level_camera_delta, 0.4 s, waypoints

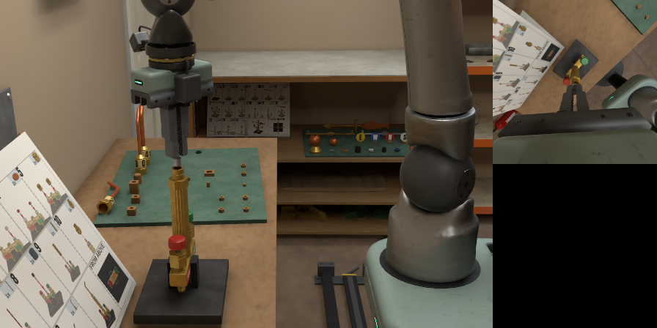R -107 300 890, 0 100 0, 73 0 68, 6. Base. Camera 549, -1 35 94, 100 2 0

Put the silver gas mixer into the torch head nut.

R500507500500500500494 B500500500
